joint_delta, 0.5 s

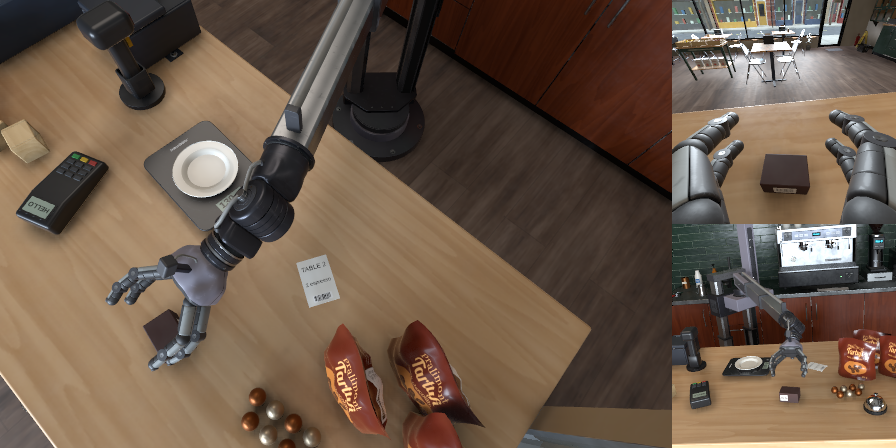R joints 22 306 318 -52 -36 148, 1214 -596 129, 58 -73 -36, -79 -62 0, 101, tips 19 -58 147, 18 59 147, -18 58 147, -18 -58 146. Torso joints 887. Camera 1324 -339 746, -40 5 -92, 5 100 3

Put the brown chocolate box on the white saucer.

R500499499485505512499t500500500i500500500m500500500r500499501 T442
